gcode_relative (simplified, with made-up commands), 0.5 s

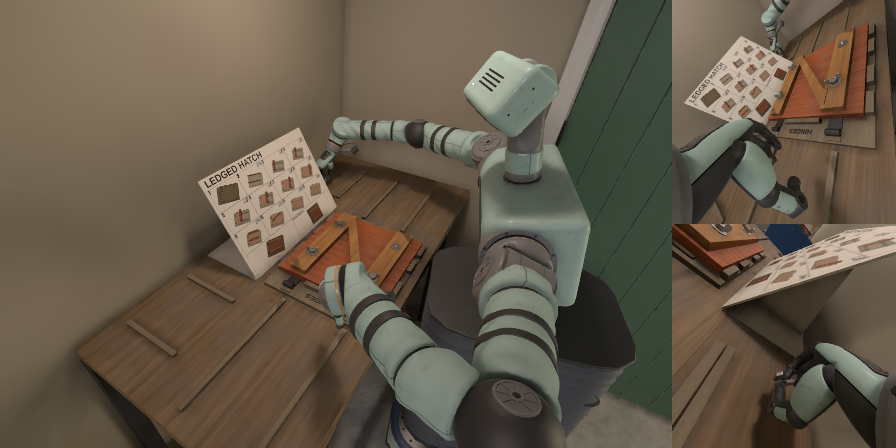R 642 -405 31, 0 0 -100, 56 83 0, 4, tips 15 28 90, 15 52 91, 5 38 55. L 394 252 122, 0 0 -100, -64 77 0, 27, tips 13 -12 91, 13 -67 91, 6 -37 62. Base. Camera 250 709 713, 23 -76 -60, -95 -30 1

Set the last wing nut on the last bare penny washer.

T1 G91 G1 X-75.7 Y2.9 Z31.4 A0.1 B-0.3 C19.2 S0.0
T1 M100 (thumb) 0.2 4.2 -1.4
T1 M100 (index) 0.2 -2.0 -0.6
T1 M100 (middle) 0.0 0.1 -1.4
T2 G91 G1 X-0.3 Y-0.2 Z0.2 A0.0 B0.0 C0.0 S27.0
